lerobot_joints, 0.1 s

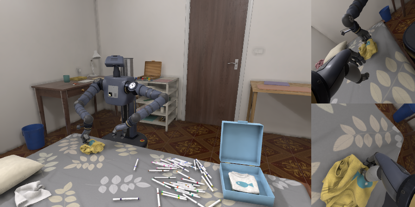R joints 62 0 -84 66 56 -96 153, 522 54 27, -2 41 -91, 4 -91 -41, 0, tips 17 50 119, 17 64 126, 4 58 124, -12 55 122, -28 56 109. L joints 42 81 -62 102 129 -47 -75, 443 322 128, 8 -20 -98, -35 91 -21, 34, tips 15 -23 124, 21 -71 125, 4 -72 125, -13 -72 122, -28 -74 109. Torso joints 374. Base. Camera 1508 1233 791, -84 -46 -28, -48 88 0
{"right_j1.pos": 62.3, "right_j2.pos": -0.2, "right_j3.pos": -83.5, "right_j4.pos": 65.7, "right_j5.pos": 56.3, "right_j6.pos": -95.6, "right_j7.pos": 153.0, "right_grip.pos": 0, "right_thumb_x.pos": 17.1, "right_thumb_y.pos": 49.9, "right_thumb_z.pos": 119.5, "right_index_x.pos": 17.3, "right_index_y.pos": 64.1, "right_index_z.pos": 125.8, "right_middle_x.pos": 4.2, "right_middle_y.pos": 57.9, "right_middle_z.pos": 124.3, "right_ring_x.pos": -12.0, "right_ring_y.pos": 54.9, "right_ring_z.pos": 121.9, "right_little_x.pos": -27.7, "right_little_y.pos": 56.5, "right_little_z.pos": 109.3, "left_j1.pos": 42.3, "left_j2.pos": 81.2, "left_j3.pos": -62.4, "left_j4.pos": 102.2, "left_j5.pos": 129.1, "left_j6.pos": -46.7, "left_j7.pos": -75.1, "left_grip.pos": 35, "left_thumb_x.pos": 14.8, "left_thumb_y.pos": -22.8, "left_thumb_z.pos": 124.4, "left_index_x.pos": 21.5, "left_index_y.pos": -71.2, "left_index_z.pos": 125.0, "left_middle_x.pos": 4.1, "left_middle_y.pos": -71.7, "left_middle_z.pos": 125.4, "left_ring_x.pos": -12.8, "left_ring_y.pos": -72.1, "left_ring_z.pos": 121.6, "left_little_x.pos": -27.8, "left_little_y.pos": -73.9, "left_little_z.pos": 109.0, "t1.pos": 373.9, "forward.pos": 0.0, "left.pos": 0.0, "turn_left.pos": 0.0}

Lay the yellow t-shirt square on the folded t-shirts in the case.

{"right_j1.pos": 63.0, "right_j2.pos": -0.4, "right_j3.pos": -82.8, "right_j4.pos": 66.4, "right_j5.pos": 56.8, "right_j6.pos": -96.9, "right_j7.pos": 153.3, "right_grip.pos": 0, "right_thumb_x.pos": 21.3, "right_thumb_y.pos": 77.7, "right_thumb_z.pos": 101.4, "right_index_x.pos": 20.0, "right_index_y.pos": 36.1, "right_index_z.pos": 114.1, "right_middle_x.pos": 4.7, "right_middle_y.pos": 48.4, "right_middle_z.pos": 119.6, "right_ring_x.pos": -12.0, "right_ring_y.pos": 55.5, "right_ring_z.pos": 121.8, "right_little_x.pos": -27.7, "right_little_y.pos": 56.4, "right_little_z.pos": 109.3, "left_j1.pos": 42.3, "left_j2.pos": 81.2, "left_j3.pos": -62.5, "left_j4.pos": 102.2, "left_j5.pos": 129.1, "left_j6.pos": -46.7, "left_j7.pos": -75.2, "left_grip.pos": 35, "left_thumb_x.pos": 15.0, "left_thumb_y.pos": -23.4, "left_thumb_z.pos": 124.4, "left_index_x.pos": 21.5, "left_index_y.pos": -71.3, "left_index_z.pos": 124.9, "left_middle_x.pos": 4.2, "left_middle_y.pos": -71.5, "left_middle_z.pos": 124.7, "left_ring_x.pos": -12.8, "left_ring_y.pos": -72.2, "left_ring_z.pos": 121.6, "left_little_x.pos": -27.8, "left_little_y.pos": -74.1, "left_little_z.pos": 109.0, "t1.pos": 374.0, "forward.pos": 0.0, "left.pos": 0.0, "turn_left.pos": 0.0}
